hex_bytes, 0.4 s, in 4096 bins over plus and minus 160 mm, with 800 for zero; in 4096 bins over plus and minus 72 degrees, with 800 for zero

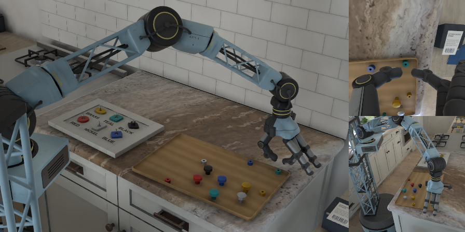R 388 944 1448, 8 99 -8, 77 -11 -63, 20, tips 0 -23 158, 30 124 158, 0 20 160, -30 124 157. Camera 1913, 1 47 88, 100 -2 0

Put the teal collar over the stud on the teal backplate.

7FE806813800800800DEF800800800800800800800800800800800800
